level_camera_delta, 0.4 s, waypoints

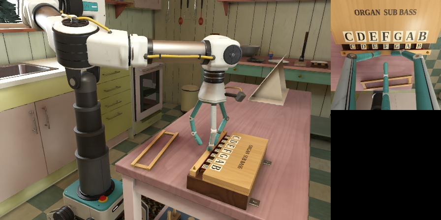R 140 364 672, 0 100 0, -87 0 -49, 37, tips 0 -24 199, 21 12 199, -22 13 200. Base. Camera 438, 0 35 94, 100 -1 0

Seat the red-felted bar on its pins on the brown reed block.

R499515500500500500501t500499501i500500500m500500500 B500500500
